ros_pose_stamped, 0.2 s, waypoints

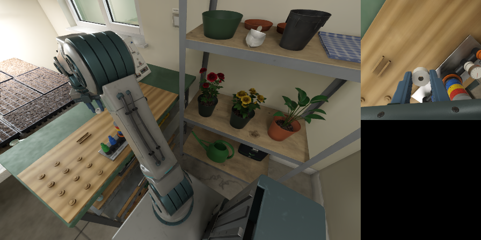R 566 -87 1004, 0 -1 -100, -63 -78 0, 28. Base. Camera -32 85 1458, 37 -55 -75, -83 -56 0
pose: {position: {x: 0.5659, y: -0.0869, z: 1.0042}, orientation: {x: 0.943, y: -0.334, z: 0.001, w: 0.002}}
gripper: {position: 0.0280}
base: {forward: 0.0000, left: 0.0000, turn_left: 0.000}

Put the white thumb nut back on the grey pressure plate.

pose: {position: {x: 0.5219, y: -0.0911, z: 1.0181}, orientation: {x: 0.939, y: -0.343, z: -0.002, w: 0.003}}
gripper: {position: 0.0000}
